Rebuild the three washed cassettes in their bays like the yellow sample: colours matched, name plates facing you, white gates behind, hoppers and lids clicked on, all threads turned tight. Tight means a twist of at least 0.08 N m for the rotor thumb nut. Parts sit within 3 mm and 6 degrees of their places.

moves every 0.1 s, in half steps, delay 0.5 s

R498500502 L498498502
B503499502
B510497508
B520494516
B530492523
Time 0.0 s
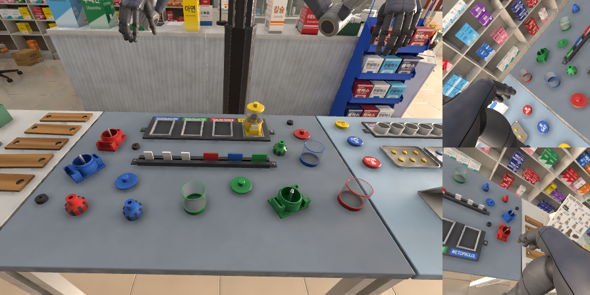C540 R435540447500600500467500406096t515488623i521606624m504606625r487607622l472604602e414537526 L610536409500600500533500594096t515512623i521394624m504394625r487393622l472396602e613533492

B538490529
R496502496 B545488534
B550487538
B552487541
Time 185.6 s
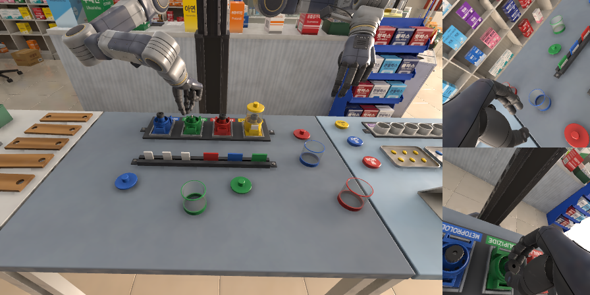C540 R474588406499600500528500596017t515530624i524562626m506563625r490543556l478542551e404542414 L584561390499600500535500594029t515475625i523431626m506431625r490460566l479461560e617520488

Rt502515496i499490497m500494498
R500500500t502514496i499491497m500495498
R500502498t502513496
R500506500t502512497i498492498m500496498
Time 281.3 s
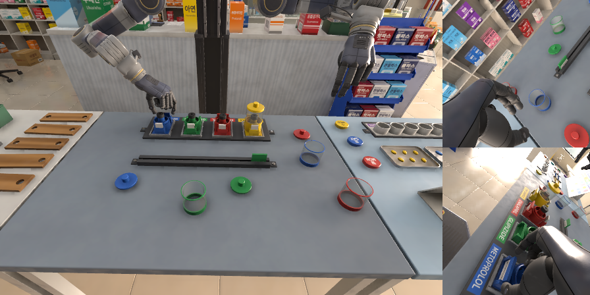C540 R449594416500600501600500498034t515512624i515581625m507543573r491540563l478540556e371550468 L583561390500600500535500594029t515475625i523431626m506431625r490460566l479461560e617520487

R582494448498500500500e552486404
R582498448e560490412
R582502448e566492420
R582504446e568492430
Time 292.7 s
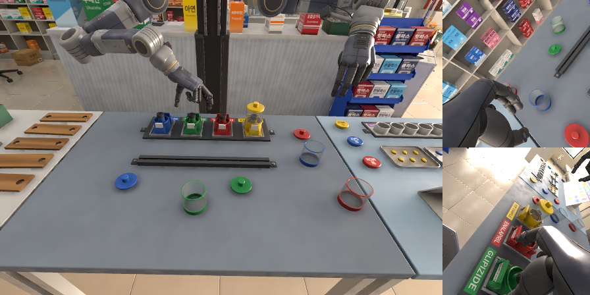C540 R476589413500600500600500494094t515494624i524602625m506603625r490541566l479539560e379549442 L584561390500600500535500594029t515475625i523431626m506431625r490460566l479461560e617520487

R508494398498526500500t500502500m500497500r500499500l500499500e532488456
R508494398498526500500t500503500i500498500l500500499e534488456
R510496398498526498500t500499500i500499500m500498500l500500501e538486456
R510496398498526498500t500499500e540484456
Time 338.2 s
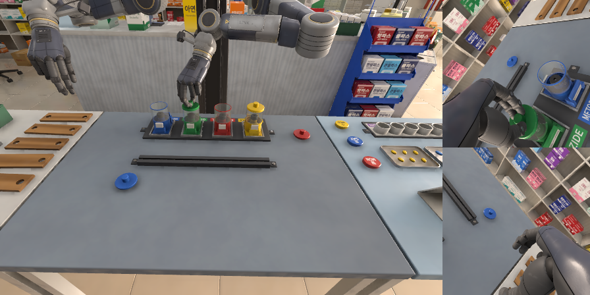C540 R393562392500600500533500406066t515506624i524587625m506587625r490540566l478539560e365530488 L475581407500600500551500586009t515465624i524442625m506441625r490457556l478458551e564530406

hold
hold
hold
hold
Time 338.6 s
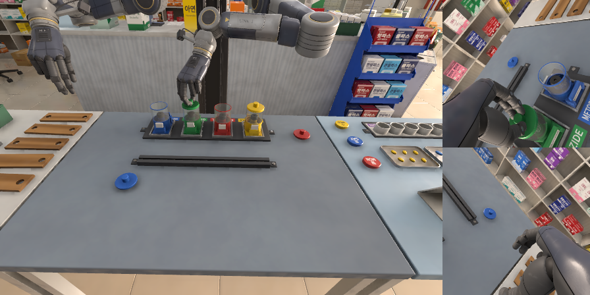C540 R393561392500600500533500406066t515506624i524587625m506587625r490540566l478539560e365530489 L475580407500600500551500586009t515465624i524442625m506441625r490457556l478458551e564530405

R516508488500494500500t500507500i500493500m500494500 L502502502
R530518472500488500500t500513500i500487500m500488500 L502508502t501490497i498505498m500505498
R544528454500480500500t500513500i500487500m500488500 Lt500497499i499502499m500502499
R554536442500476500500t500506500i500497500e498510424 L502502500t500501500i500499500m500499500
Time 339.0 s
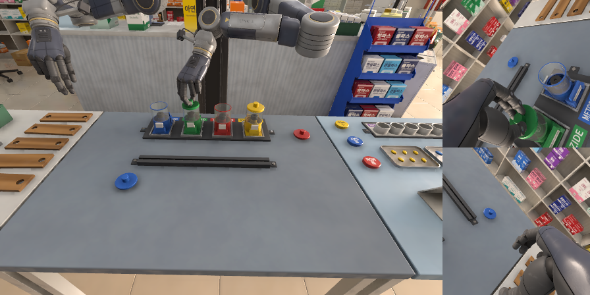C540 R393561392500600500533500406066t515506624i524587625m506587625r490540566l478539560e365530488 L475580407500600500551500586009t515466624i524442625m506441625r490457556l478458551e564530406

R558540438500474500500t500508499i500496500m500496499r500500499l501500499e502510420 Lt500502500i501498500m500498500
R560540436498472500500t499500500m500497500r500501500l501500500 L504496502t500503500i500497500m500496500
R560542436498472500500t500503500i500496500m500497500 L508480502t500504500i500496500m500495500
R560542438498472500500t501509499i500495499m500494499r500500499l500500499 L518462500t500505500i500493500m500495500r500502504l501502503e520474500
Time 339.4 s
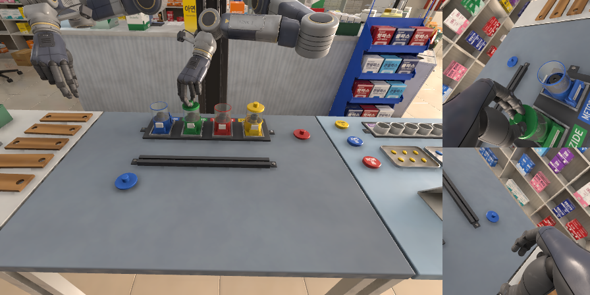C540 R399565386501600500542500409045t515517624i524576625m506577625r490540566l478539560e364532480 L475581407500600500551500586010t515466624i524441625m506441625r490457556l478458551e564531406

R560542438498472500500t502525493i499488497m499488496r500500497l500500498 L552460494500498500500i500494500l500501503
R560542438498472502500t500503500i500498500m500498500r500499500l500501500 L586468488500496500500m501498500r500502507l500501504
R562542438498474502500t499491502i500504501m500505502r500500501l500500501e542512416 L602474486500496500500i499499500r500500504l500501502e612484556
R560542438498474500500r500500502e548510418 L604478486500496500500r500500504l501502504e612480570
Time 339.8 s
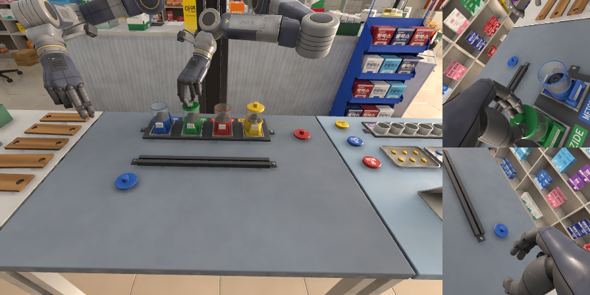C540 R412575371501600501560500420037t515520624i524572625m506572625r490541566l479539559e366535461 L476580407500600500551500586017t515470624i524438625m506437625r490457556l478458551e565530406

R554546442500474500500e554514422 L602480486500496500500r500500502l501501504e608484586
R548546448500478500500t500498500m500501500e556516432 L602480486500494500500r500500502e598488600
R532542466498486500500e544514456 L602480486r500500502l500500502e590488610
R516534486498492500500 L602482486500496500500e578490620
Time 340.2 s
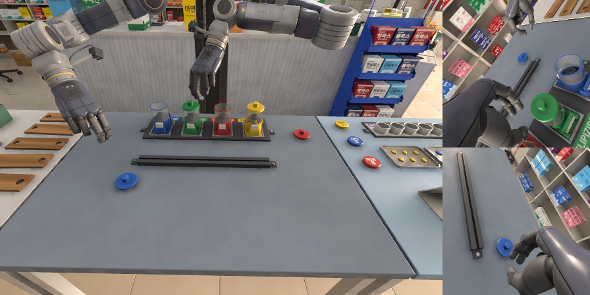C540 R425585356500600500576500435023t515530623i523568625m506568625r490540565l479539559e374539443 L492572404500600500549500587025t515473624i524432625m506433625r490459562l478460555e583525413

R504518498 L604484486500494500500r500501501e564492624
L604484486500494498500
L602484484500496498500
L602486484500496500500
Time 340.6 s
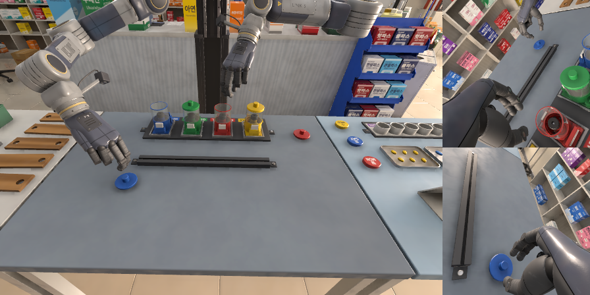C540 R435595345500600501586500448034t515523624i523571625m506572625r490540566l478539559e385541428 L514568401500600500546500589025t515473624i523433625m507433625r490459565l479461559e605522435

L604486484500494500500e510502590
L604486484e504500576
L604488486500496498500e498504558
R500500502 L602490486500494498500e498508548
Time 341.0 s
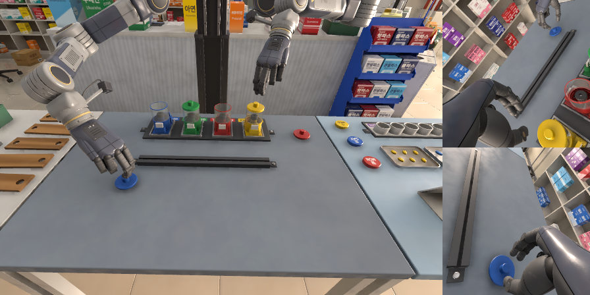C540 R436598345500600500586500449034t515523624i523571625m506572625r490540566l478539559e386543428 L537564397500600500542500591025t515473624i523433625m507433625r490460566l479461560e616521462

L600490486e496508534
L594494486500496500500e496506522
L574500490500496500500
L548504494
